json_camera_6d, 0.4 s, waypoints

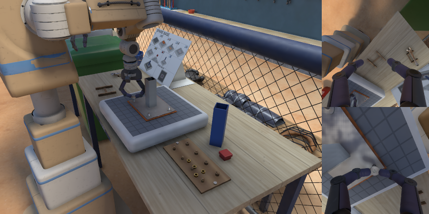R -128 -44 1099, 1 87 50, -99 -5 11, 16, tips 0 -18 131, 0 15 131. L -431 -325 1271, 1 87 49, 32 -47 82, 57, tips 0 37 146, 0 -36 146. Base. Camera 599, -1 -87 -50
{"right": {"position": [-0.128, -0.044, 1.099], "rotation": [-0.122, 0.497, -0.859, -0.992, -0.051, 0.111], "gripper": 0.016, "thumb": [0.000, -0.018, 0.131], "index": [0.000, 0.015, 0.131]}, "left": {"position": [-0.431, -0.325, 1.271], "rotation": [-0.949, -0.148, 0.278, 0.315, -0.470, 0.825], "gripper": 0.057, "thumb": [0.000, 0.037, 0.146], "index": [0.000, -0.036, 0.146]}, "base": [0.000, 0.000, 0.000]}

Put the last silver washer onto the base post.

{"right": {"position": [-0.127, -0.042, 1.097], "rotation": [-0.122, 0.498, -0.859, -0.992, -0.051, 0.111], "gripper": 0.001, "thumb": [0.000, -0.014, 0.129], "index": [0.000, 0.009, 0.128]}, "left": {"position": [-0.430, -0.325, 1.271], "rotation": [-0.949, -0.148, 0.278, 0.315, -0.470, 0.824], "gripper": 0.057, "thumb": [0.000, 0.037, 0.146], "index": [0.000, -0.037, 0.146]}, "base": [0.000, 0.000, 0.000]}
